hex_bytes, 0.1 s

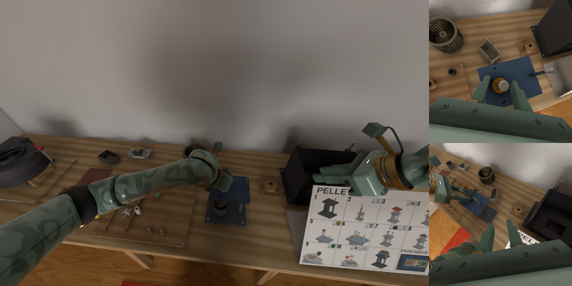R 283 350 261, -40 76 51, 79 0 62, 27. L 26 486 334, 29 86 42, 83 0 -57, 44. Base. Camera 699, 0 67 74, 100 0 0

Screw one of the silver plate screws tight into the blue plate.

800800800800800800C077F48097AB8417DA7A0990800800800
